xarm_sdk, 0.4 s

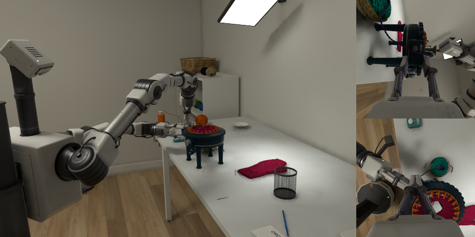R 773 -235 208, 29 25 -93, 64 -76 0, 0. L 734 -226 139, 10 -99 0, 0 0 100, 34. Camera -601 -990 582, 84 49 -24, 50 -87 -4
right.set_servo_cartesian([772.6, -234.6, 208.1, -179.8, -22.3, 40.1])
right.set_gripper_position(0)
left.set_servo_cartesian([734.0, -225.6, 139.2, 89.8, -0.2, 5.8])
left.set_gripper_position(297)

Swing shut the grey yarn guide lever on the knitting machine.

right.set_servo_cartesian([768.0, -238.3, 208.1, -179.8, -22.3, 40.1])
left.set_servo_cartesian([734.1, -226.0, 139.8, 89.9, -0.3, 5.7])
left.set_gripper_position(181)
